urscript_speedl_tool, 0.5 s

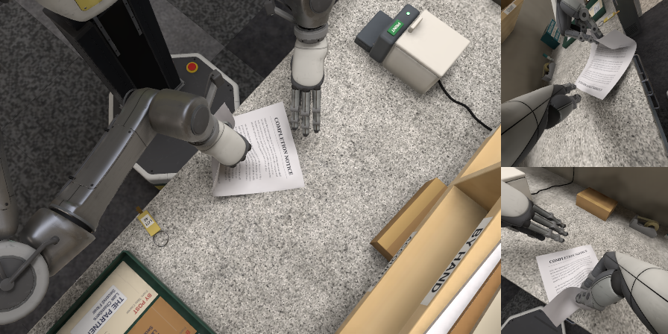R -54 853 267, -15 90 40, 74 37 -56, 0, tips 17 43 135, 19 56 136, 7 49 68, -12 47 60. L 128 875 397, 26 96 10, 14 -14 98, 40, tips 30 -105 101, 29 -155 104, 4 -166 110, -19 -157 105. Camera 953, -1 97 23, 100 1 0

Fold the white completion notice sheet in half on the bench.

speedl(in_tool([-0.001, 0.000, 0.000, 0.00, 0.00, 0.00]), a=5) # right
rq_move(254) # right
set_thumb([0.000, 0.000, 0.000]) # right
set_index([0.000, 0.000, 0.000]) # right
set_middle([0.000, 0.000, 0.000]) # right
set_ring([0.000, 0.000, 0.000]) # right
speedl(in_tool([0.141, -0.022, 0.010, -0.14, 0.08, -0.57]), a=5) # left
rq_move(157) # left
set_thumb([0.000, 0.000, 0.000]) # left
set_index([0.000, 0.000, 0.000]) # left
set_middle([0.000, 0.000, 0.000]) # left
set_ring([0.000, 0.000, 0.000]) # left
